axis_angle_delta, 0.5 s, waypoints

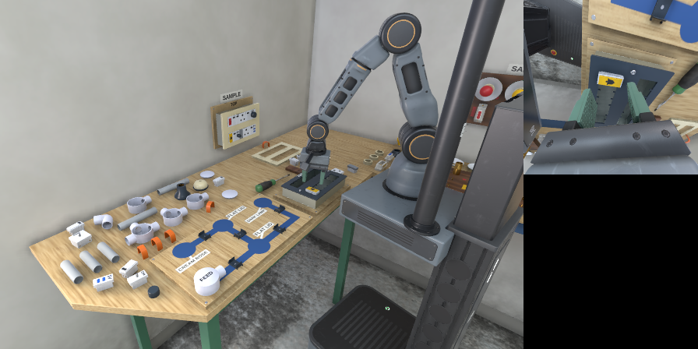R 320 165 115, 3 -4 -100, 84 54 0, 50. Base. Camera -288 922 626, 68 -57 -46, -65 -76 0

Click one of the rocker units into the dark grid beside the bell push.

position: 0.0 0.0 0.0
base: -7.7 0.2 -2.6
